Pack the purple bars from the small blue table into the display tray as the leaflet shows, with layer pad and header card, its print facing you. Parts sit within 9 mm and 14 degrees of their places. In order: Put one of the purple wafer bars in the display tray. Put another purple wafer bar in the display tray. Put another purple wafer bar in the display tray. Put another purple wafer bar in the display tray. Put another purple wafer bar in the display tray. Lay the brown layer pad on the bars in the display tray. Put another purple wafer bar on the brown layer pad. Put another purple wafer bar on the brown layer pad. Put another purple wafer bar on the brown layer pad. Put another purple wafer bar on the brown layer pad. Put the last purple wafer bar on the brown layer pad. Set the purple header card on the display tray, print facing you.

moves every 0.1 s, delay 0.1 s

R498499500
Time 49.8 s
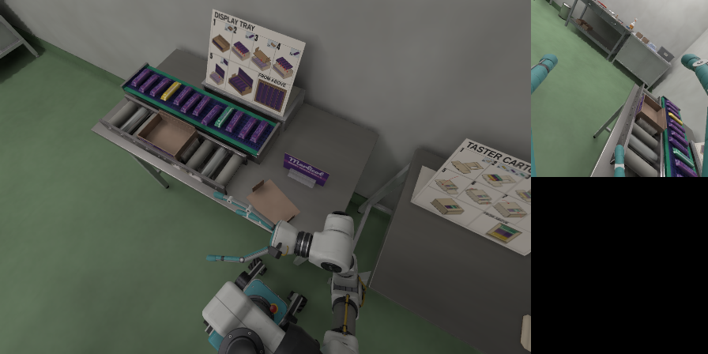C565 R475657292406518530529490595175t500404700i583548700m417548700e572725250 E540565

E491499
E467498
E433496
E400494
E376492
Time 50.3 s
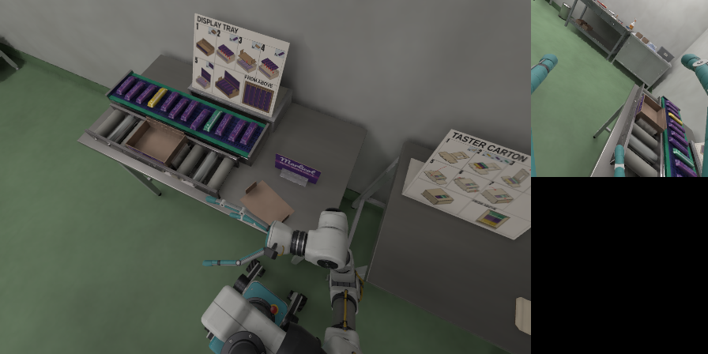C564 R467657286403518515514490599175t500404700i583548700m417548700e569725261 E531565

E367492
R499500499 E375492
E398494
E434496
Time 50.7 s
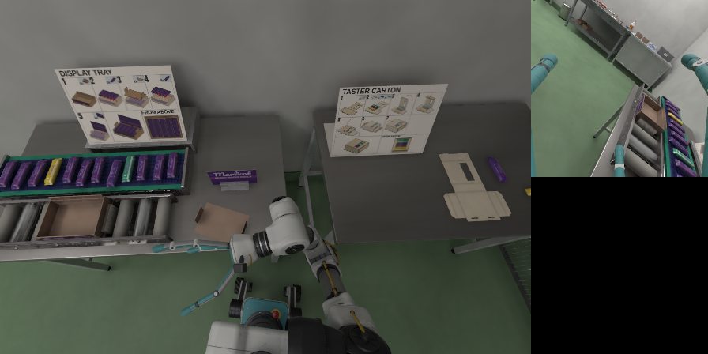C562 R446657260409518464461490592175t500404700i583548700m417548700e547725290 E500563

hold
hold
hold
hold
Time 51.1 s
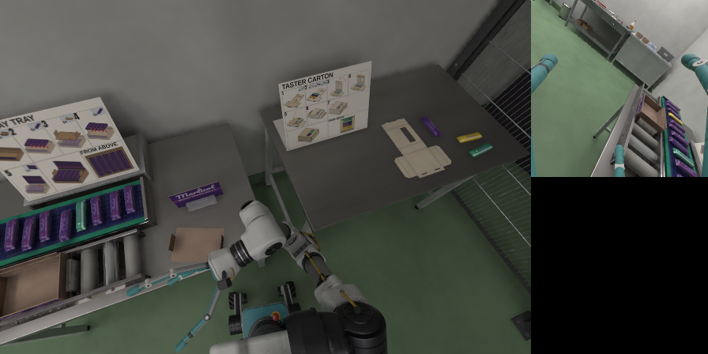C562 R443657249416518449447490584175t500404700i583548700m417548700e537726296 E490562

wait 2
R499494499t500501500i499499500m501499500
R499489498t500507500i494497500m506497500
R499488498t500512500i490494500m510494500
Rt500511500i490495500m510495500
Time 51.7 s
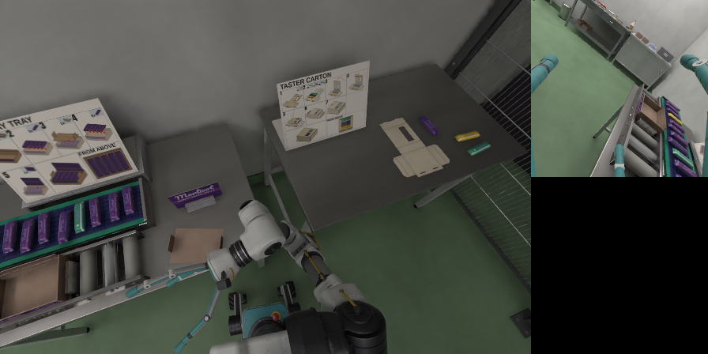C562 R443655249416518449446490584169t500409700i579545700m421545700e536724298 E490562

Rt500511500i491495500m509495500
Rt500511500i491495500m509495500
Rt500511500i491494500m509494500
Rt500511500i491494500m509494500
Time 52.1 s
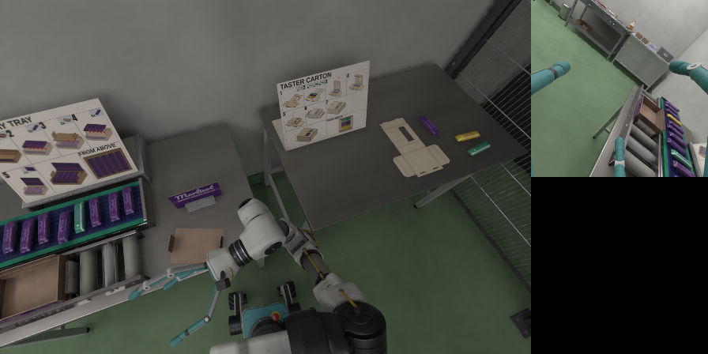C562 R443654249416518449446490584138t500425700i566538700m434538700e535723299 E490562

Rt500511500i491494500m509494500
Rt500511500i490495500m510495500
R498499498t500511500i490495500m510495500
Rt500511500i490495500m510495500
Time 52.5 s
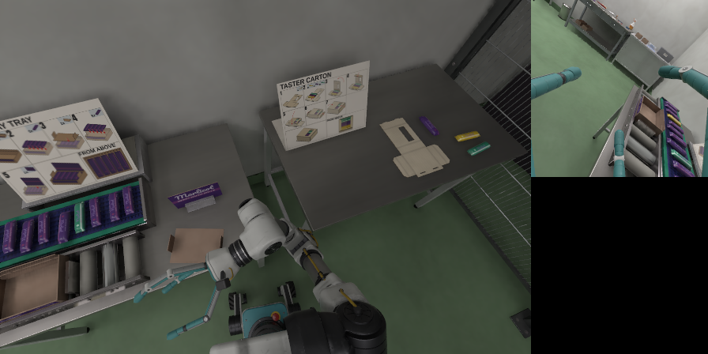C562 R443654249416518449446490584109t500440700i553531700m447531700e535723299 E490562

Rt500511500i490494500m510494500
Rt500512500i490494500m510494500
Rt500512500i490494500m510494500
Rt500512500i490494500m510494500
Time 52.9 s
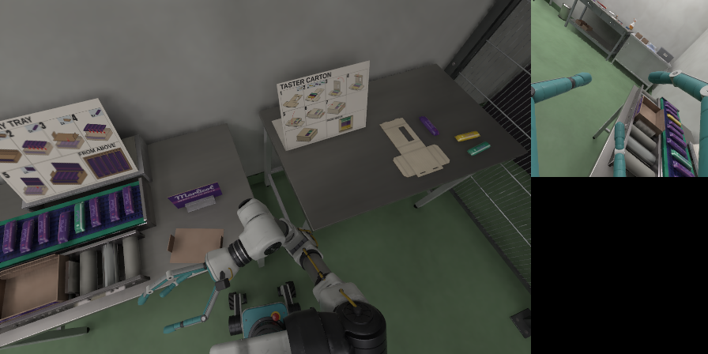C562 R443654249416518449446490584083t500453700i542524700m458524700e535723299 E490562

Rt500512500i490494500m510494500
Rt500506500i489494500m511494500
Rt500506500i495497500m505497500
R499496498i496497500m504497500e507493504
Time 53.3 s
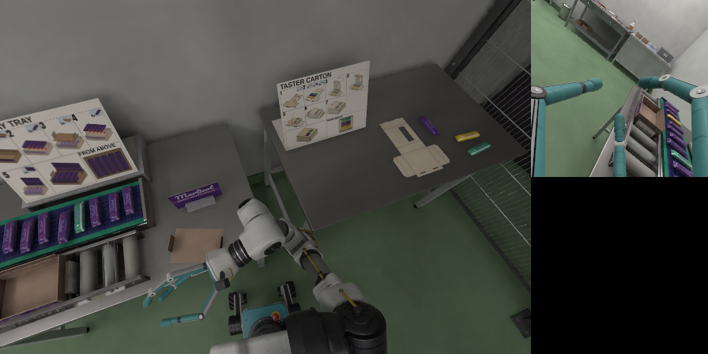C562 R443654249416518449446490584051t500468700i527516700m473516700e535723299 E490562

R499490498t500508498i493496498m507496498e514484508
R499483497501500500500t500501500i498499500m502499500e519474509
R500478497t500499500e522468507
R499472497e520463506
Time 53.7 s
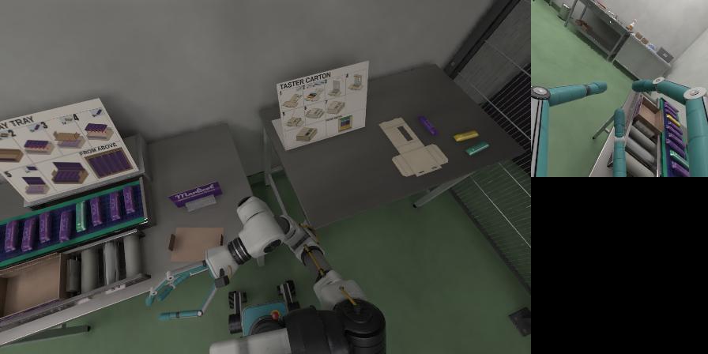C562 R442654251416518449446490584039t500474699i522513699m478513699e537721303 E490562

R499467499e518459507
R499466499e515460505
R499469499e514463502
R499471499e513467499
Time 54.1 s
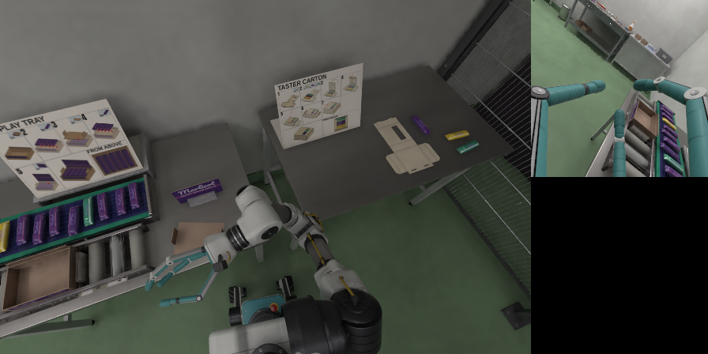C562 R441653260416519449446490584044t500472699i524514700m476514700e542715315 E490562

R499472499e513468498
R499471499e512468498
R499473499e511469497
R499472499e510469498
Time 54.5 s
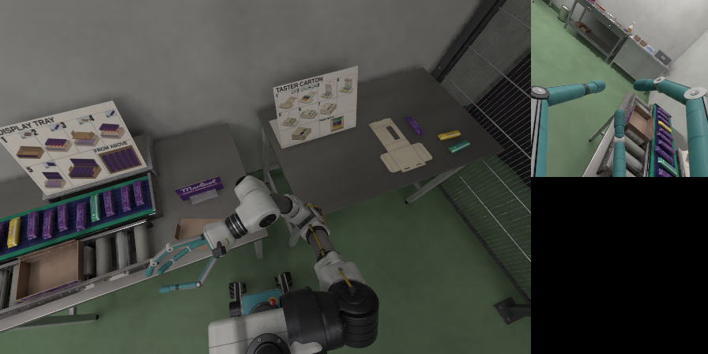C562 R440652266416519449446489584044t500472699i524514700m476514700e544713321 E490562

R499473499e510470498
R499474499e510470498
R498473499e509470498
R498472499e508469498
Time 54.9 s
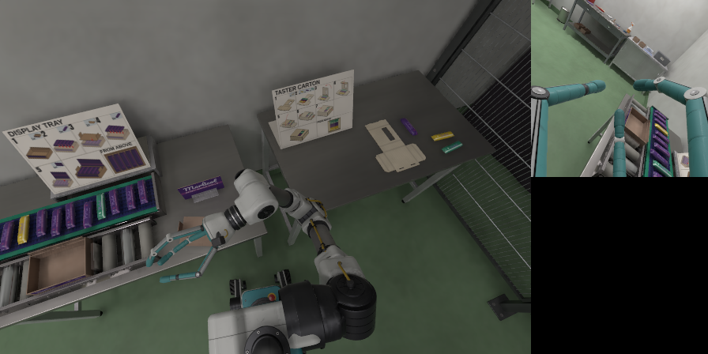C562 R439653271416519449446489584044t500472699i524514700m476514700e546712325 E490562

R499471499e508469499
R499471499e508469499
R499472499e508470499
R499471499e507469499
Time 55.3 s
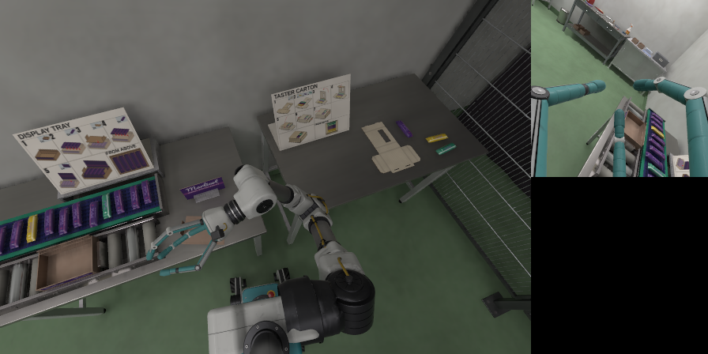C562 R438653275416519449446490584044t500472699i524514700m476514700e547710329 E490562

R499472499e508470499
R499472499e508469500
R499472499e508469501
R499472499e507469501
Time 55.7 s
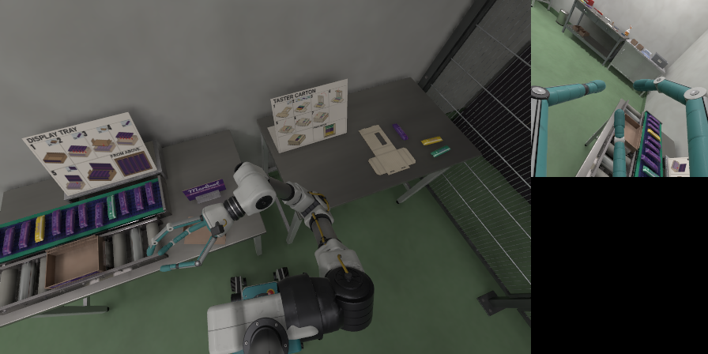C562 R438653277416518449446490584044t500472699i524514700m476514700e549709331 E490562

R499475499e508471500
R498479498499500500500e510476498
R498486498e509482498
R499492498e507489499
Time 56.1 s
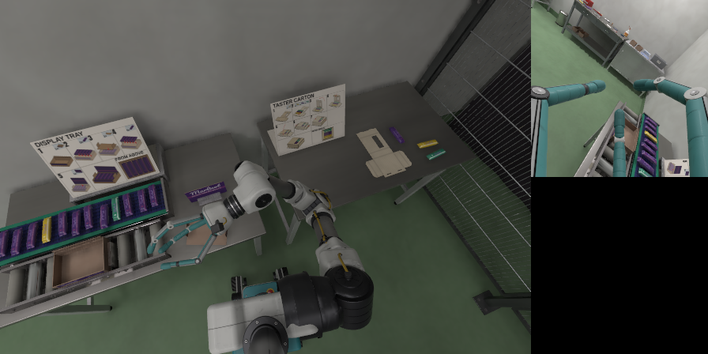C562 R437654278416518449446490584044t500472699i524514700m476514700e551709332 E490562

hold
hold
hold
hold
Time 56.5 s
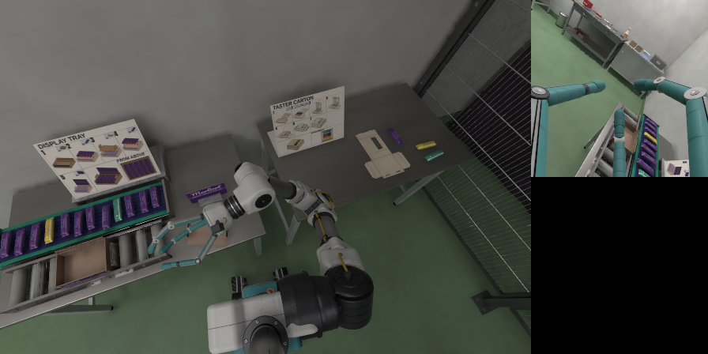C562 R437655278416518448446490584044t500472699i524514700m476514700e552710332 E490562

B500502500
B499505501
B498511501
B497517502
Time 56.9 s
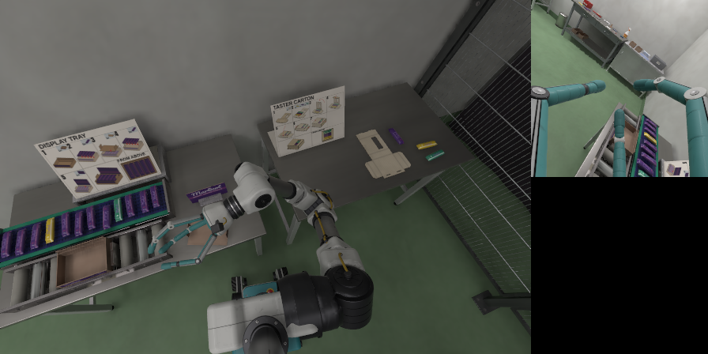C562 R436654278416518448446490584044t500472699i524514700m476514700e549710331 E490562

B496524503
B494529503
B493535504
B492539505
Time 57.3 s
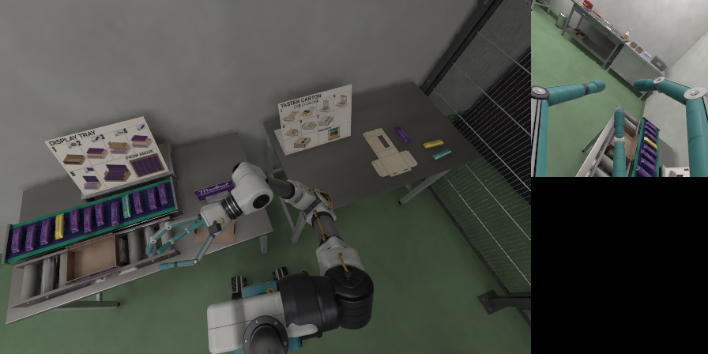C562 R435654278416518448446490584044t500472699i524514700m476514700e548709332 E490562

B492544505
B491548505
B490553506
B489557507
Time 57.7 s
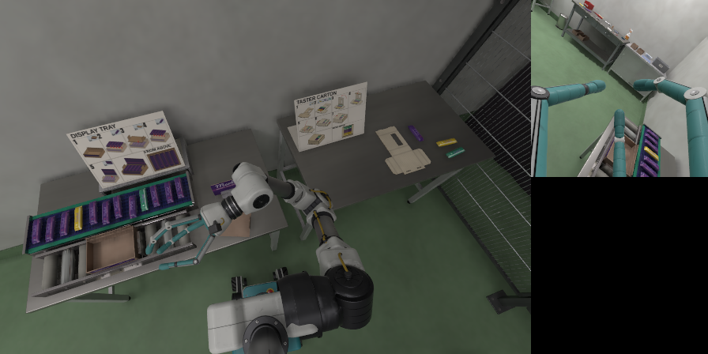C562 R435654278416518449446490584044t500472699i524514700m476514700e548709332 E490562

B488561508
B488564508
B487567508
B487570508
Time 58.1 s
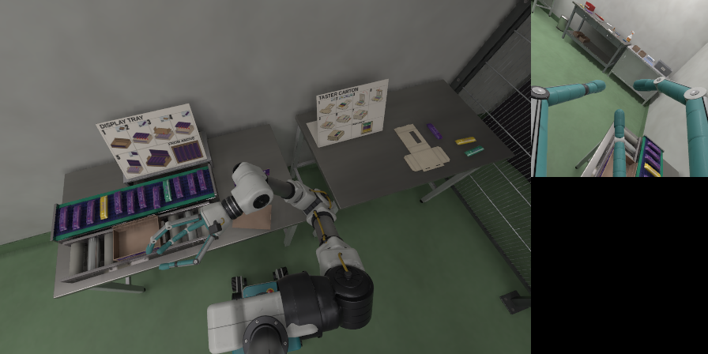C562 R436654278416518449446490584044t500472699i524514700m476514700e549710332 E490562

B486572508
B486574508
B485575509
B485576509
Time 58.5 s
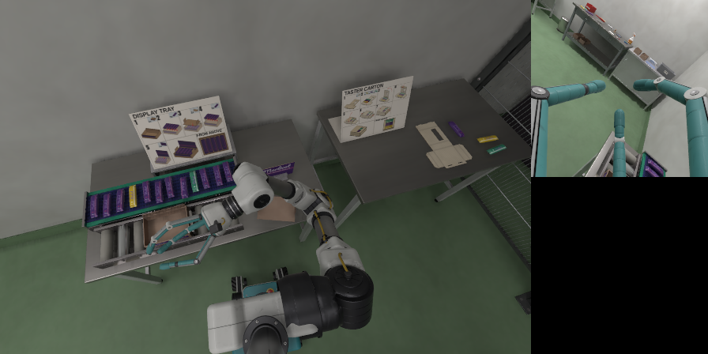C562 R436654278416518449446490584044t500472699i524514700m476514700e549710332 E490562

B485576509
B485575509
B485575509
B486574509
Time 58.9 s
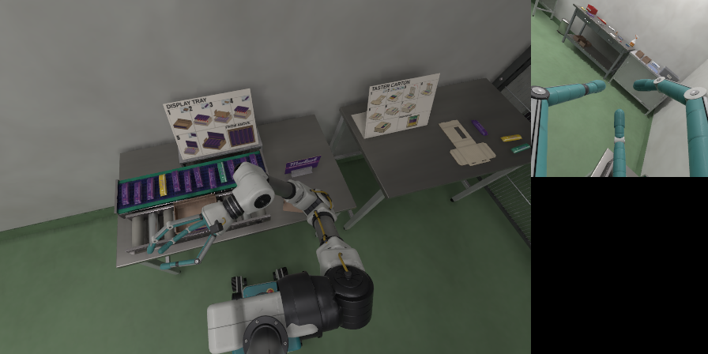C562 R437655278416518448446490584044t500472699i524514700m476514700e555710333 E490562

B486573509
B486571508
B487569508
B488566508
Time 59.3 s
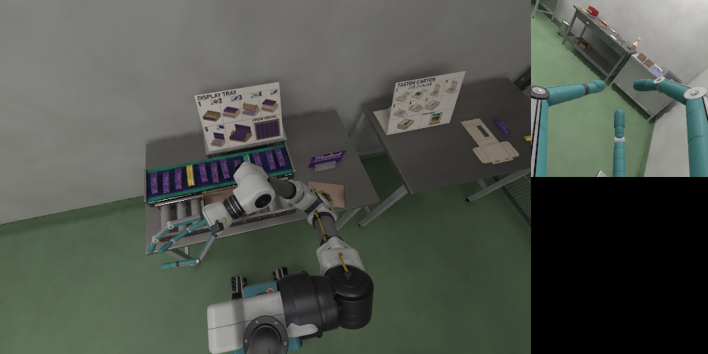C562 R437654278416518449446490584044t500472699i524514700m476514700e552710332 E490562

B488562508
B488559507
B489555506
B490551506
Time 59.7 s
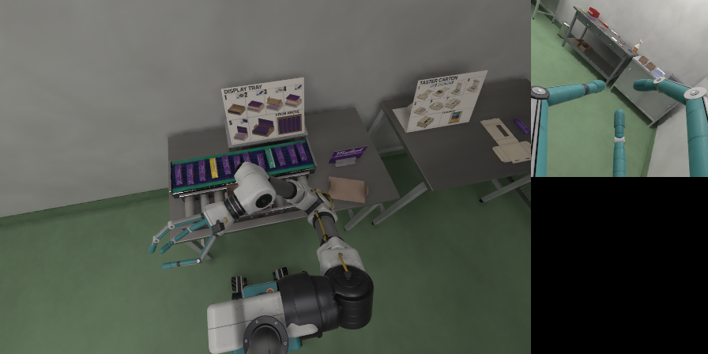C562 R438654278416518449446490584044t500472699i524514700m476514700e553710332 E490562

B491546505
B492541505
B494536504
B495531504
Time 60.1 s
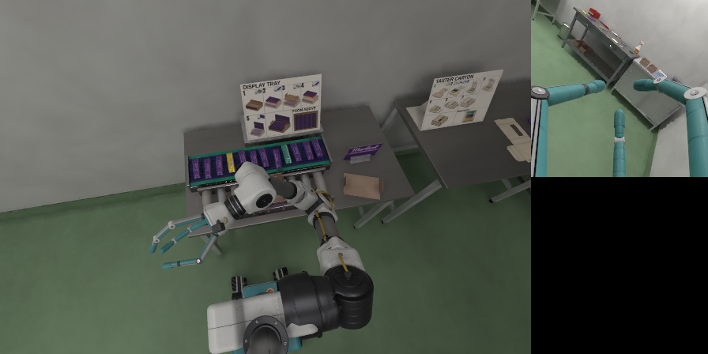C562 R438655278416518449446490584044t500472699i524514700m476514700e553710332 E490562

B495526503
B496521503
B497515502
B498508501
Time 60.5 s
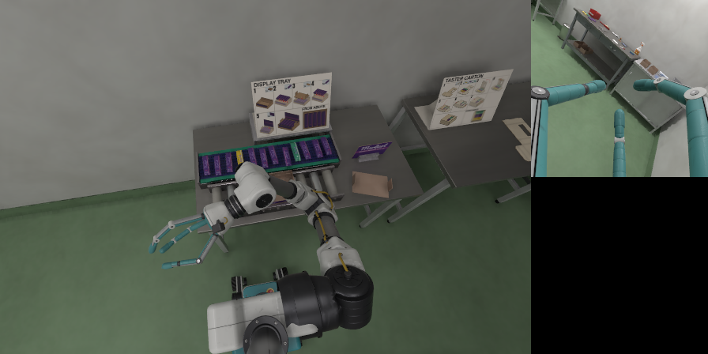C562 R438655278416518449446490584044t500472699i524514700m476514700e554710332 E490562

hold
hold
hold
hold
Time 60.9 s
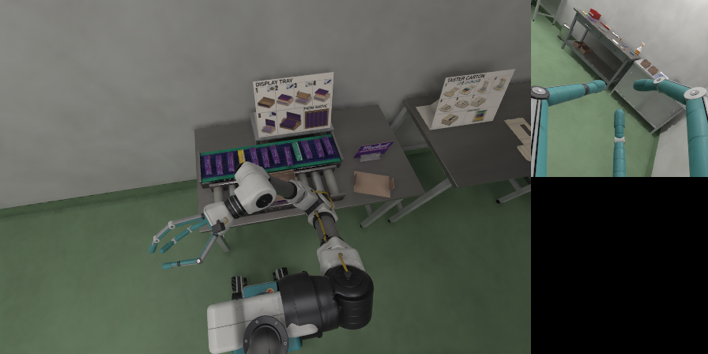C562 R438654278416518449446490584044t500472699i524514700m476514700e552710332 E490562

hold
hold
hold
hold
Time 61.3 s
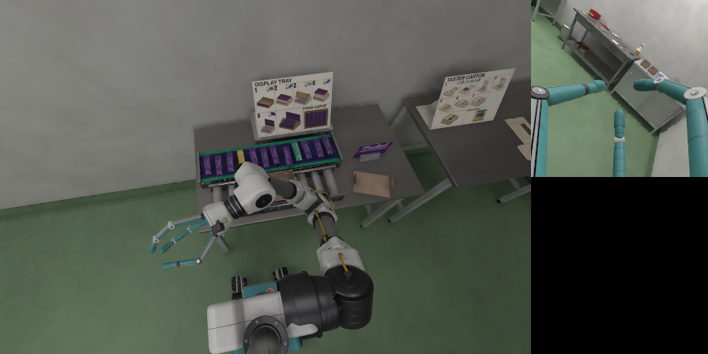C562 R437654278416518448446490584044t500472699i524514700m476514700e551710332 E490562

R499498497498500499500
R500496496494500499500
R501492494490500498500e504503498
R502489492485499498500e506504497
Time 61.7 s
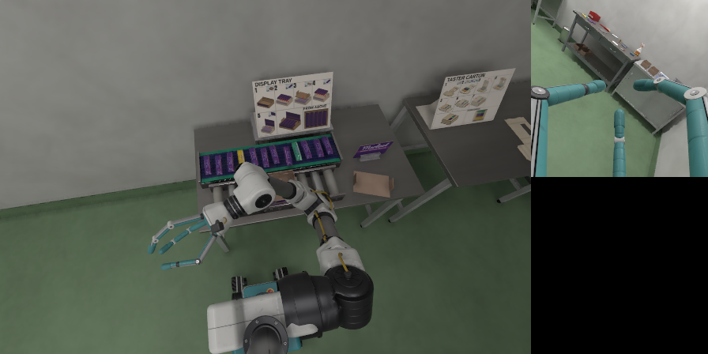C562 R438653277416516448446495584044t500472699i524514700m476514700e551710332 E490562

R503486491481499496500e507504498
R504483490476498495500e507505496
R505480490471498494500e507507495
R506477491466497493500e508508493
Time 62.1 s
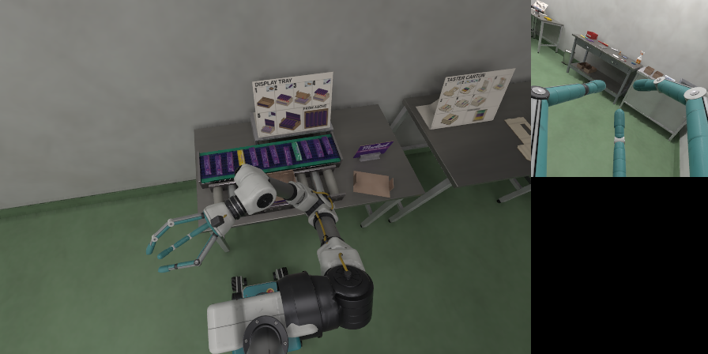C562 R439648275418507443445519582044t500472699i524514700m476514700e553711331 E490562

R507474493461496492500e509509492
R507471495457495490500e509509492
R507468499453493488500e509510491
R507467503449492486500e509510490
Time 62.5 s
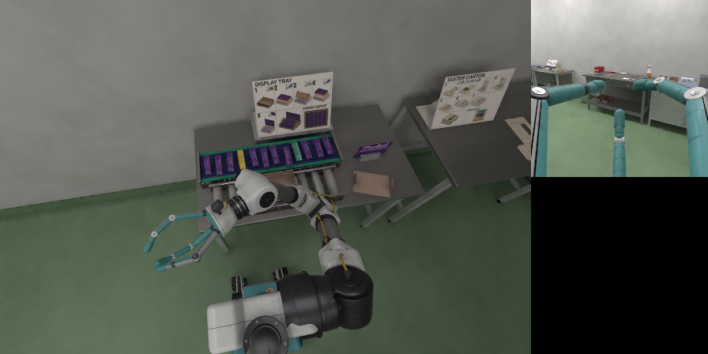C562 R442637273421489440446558561044t500472699i524514700m476514700e555713329 E490562

R507466509446490485500e510511489
R507466515442488484500e511512488
R505468522439486483500
R503471529435485482500
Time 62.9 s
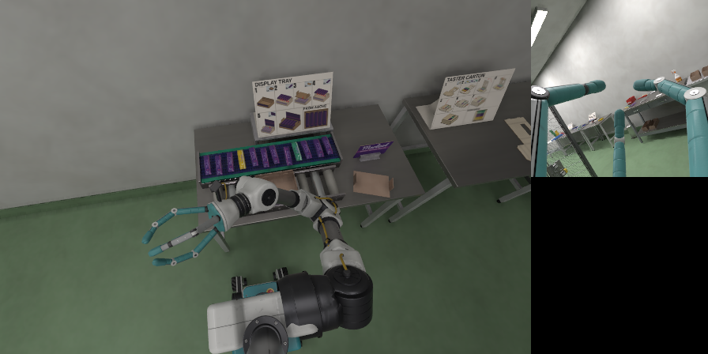C562 R445625278424466445456590506044t500472699i524514700m476514700e559716327 E490562

R501475536432483481500
R498481544430481481500
R495489551428479481500
R491498556426478482500
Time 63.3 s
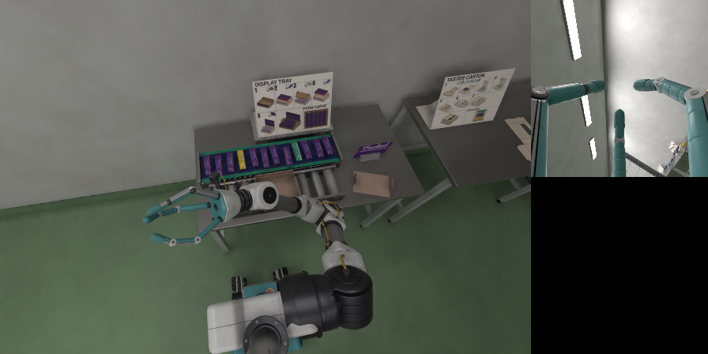C562 R445617293423447464482572433044t500472699i524514700m476514700e562719323 E490562

R488509559424478483500
R486520561422478484500
R484532562422479486500e513513483
R483544563421480487500e514511484
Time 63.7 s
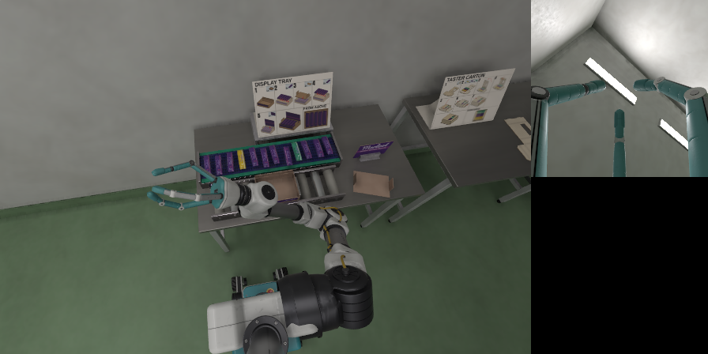C562 R441621315418443493512495401044t500472699i524514700m476514700e566723319 E490562

R483555562421483489500e515510485
R486566560421487491500e517509485
R490575558422492492500e517508485
R497583557424498494500e519507484
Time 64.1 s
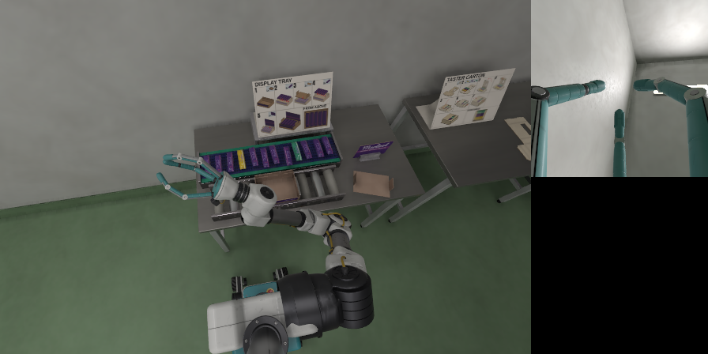C562 R436639335412457519522427436044t500472699i524514700m476514700e569725315 E490562

R506588557427504496500e520506484
R517591556431510497500e521505484
R529593556435516498500e522504484
R541591554440522499500e522503484
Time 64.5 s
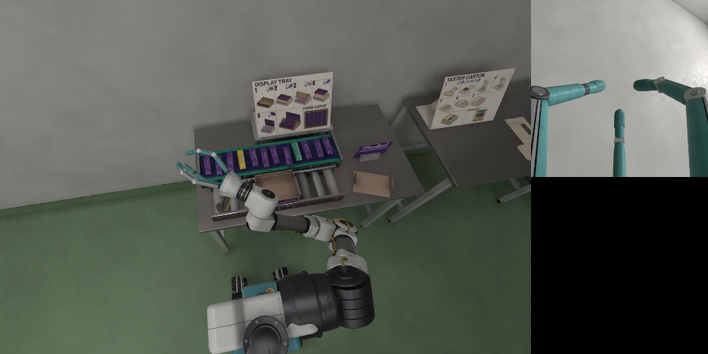C562 R440674359413493549518403517044t500472699i524514700m476514700e577728308 E490562

R552589552446528500500e522502484
R563584547451532501500e522502484
R571577543457535501500e521501484
R576570536462536502500e520500485
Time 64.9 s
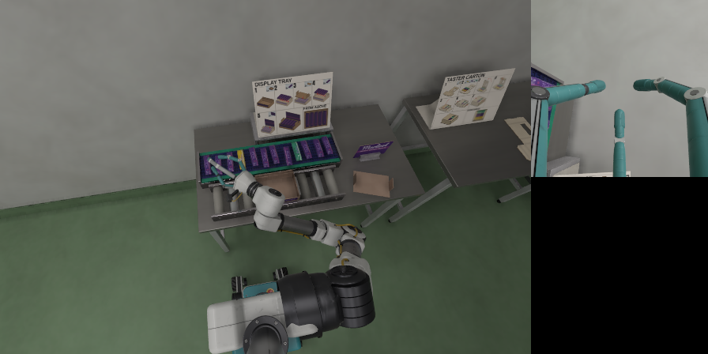C562 R457701375429523566529423557044t500472699i524514700m476514700e582729304 E490562

R577562529468536502500e519499486
R575554521473535502500e517499487
R571546515477533501500e515499488
R565538509481531501500e512498490
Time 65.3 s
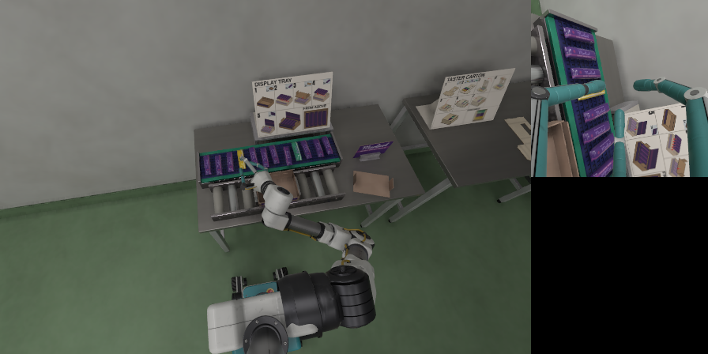C562 R487725386459550577559450564044t500472699i524514700m476514700e590729298 E490562

R558532505484527501500e511498491
R549525502488523500500e510498493
R539519500491519500500e508499495
R529513499494514500500e506499496
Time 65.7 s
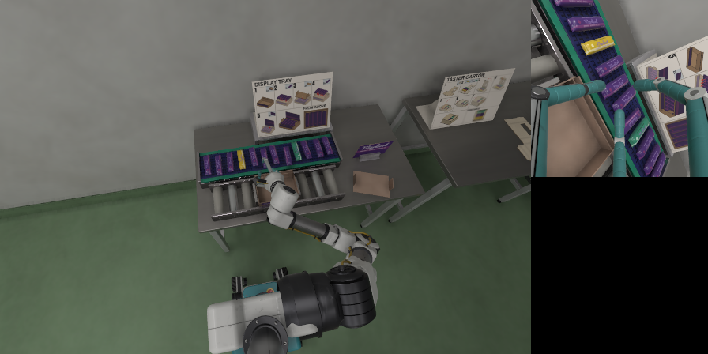C562 R506736387480562576575460552044t500472699i524514700m476514700e593728295 E490562

R519508498496510500500e504499497
hold
hold
R500499499
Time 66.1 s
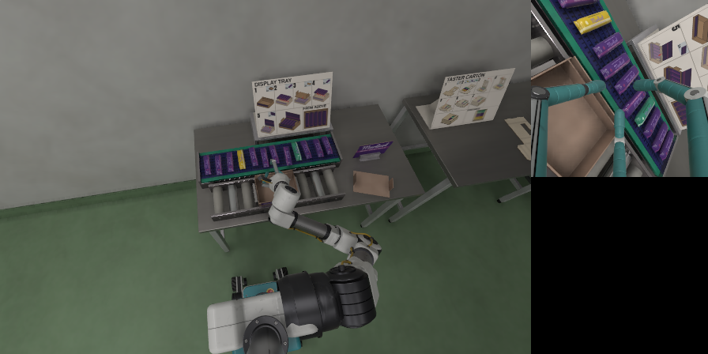C562 R511738387486564575580462547044t500472699i524514700m476514700e594728294 E490562

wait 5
R499498499
hold
hold
R494502507499500500500
R489505517497499499500
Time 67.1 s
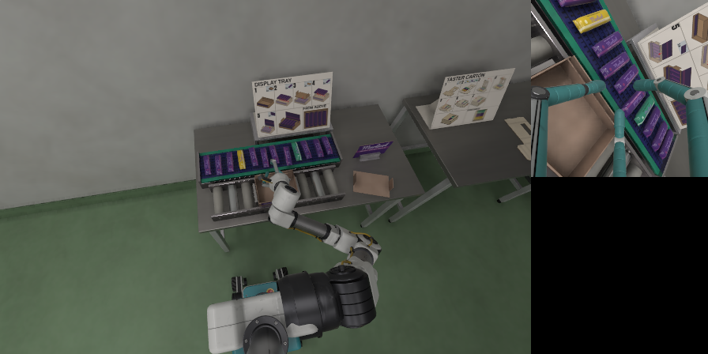C562 R511738388486564575580462547044t500472699i524514700m476514700e593728295 E490562

R481510531495499499500
R475514541494498498500e473496531
R470517548493498499500e467494535
R468518551493498499500e464491537
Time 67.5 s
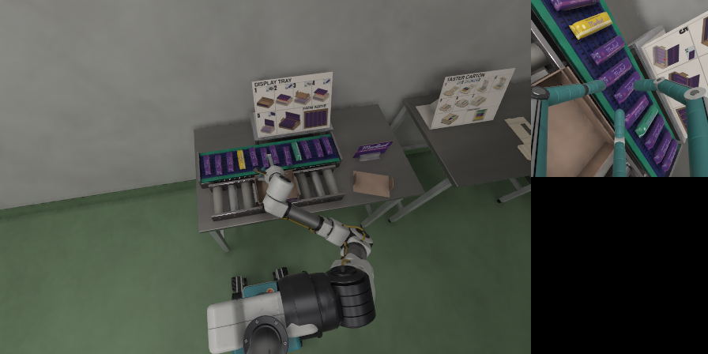C562 R504743399486569571578464551044t500472699i524514700m476514700e584728304 E490562

R468518553493498499500e461489537
R468519553493498498500e460486536
R468522552494498499500e460486533
R470526550495498499500
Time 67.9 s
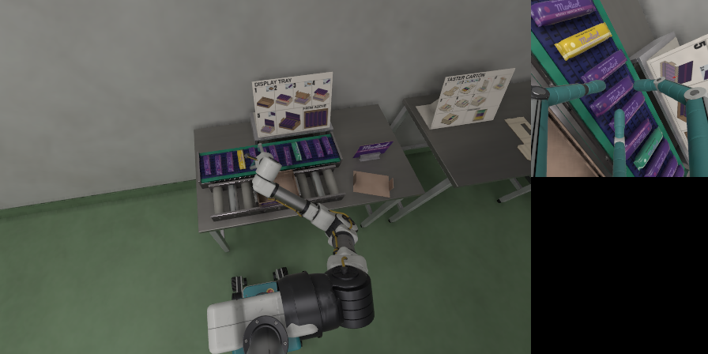C562 R494750416486575565577467555044t500472699i524514700m476514700e571724315 E490562

R473529543
R478529535498499500500
R486521522
R493511510
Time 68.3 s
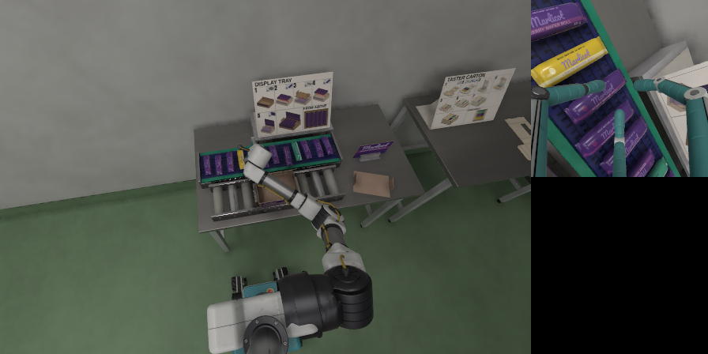C562 R487760429486578562576468557044t500472699i524514700m476514700e560721321 E490562

hold
hold
hold
hold
R499511502
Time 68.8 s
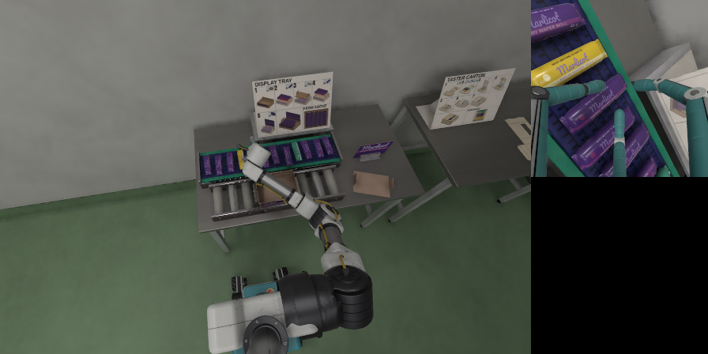C562 R486761430486577562576468557044t500472699i524514700m476514700e560721321 E490562

R498522504
R498528504500501500500
R497524504e494502498
R498515502
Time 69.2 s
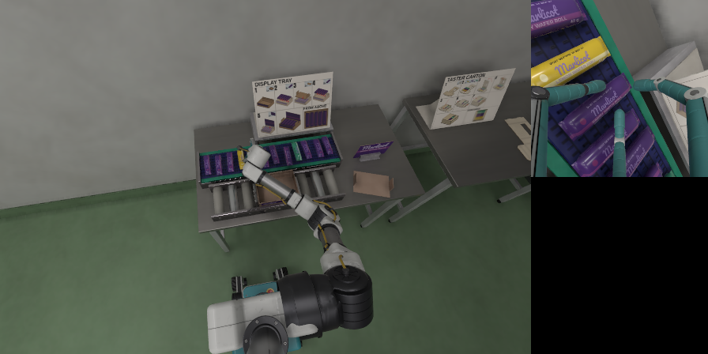C562 R486767431486578562576469557044t500472699i524514700m476514700e558722320 E490562

R499507500
hold
hold
hold
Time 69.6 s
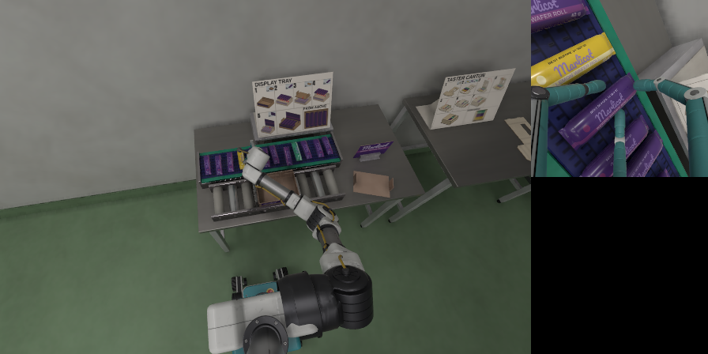C562 R486771432486577562576469557043t500472699i524514700m476514700e557722320 E490562

hold
Rt500505500i495497500m505497500
hold
Rt500505500i495497500m505497500
Rt500502499i497498498m504497498
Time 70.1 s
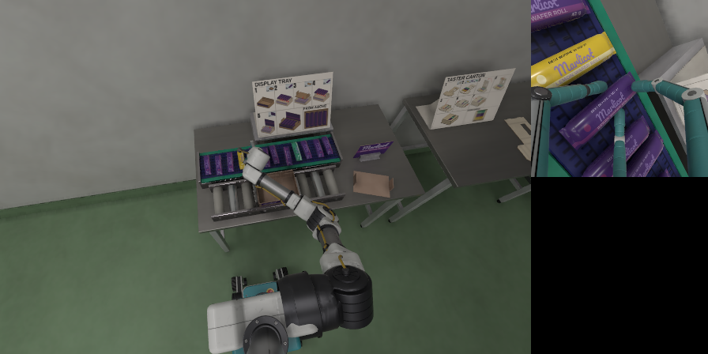C562 R486771432486577562576469557036t500475700i520512700m478513700e557723320 E490562

Rt500506498i493496497m509493496
Rt500510497i489494496m514490495
Rt500511497i490494497
hold
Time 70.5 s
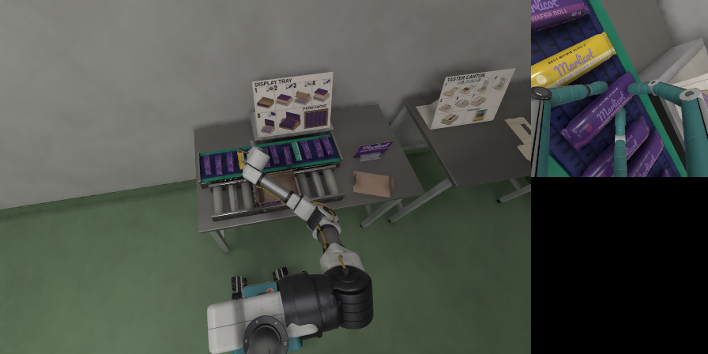C562 R486770432486577562576469557031t500476699i516509698m480513699e557722320 E490562

R499494499t500507498i497498499m508492497
R499483499m508491497
R500467497
R501451494500500501500i499500500m507490497e509490510
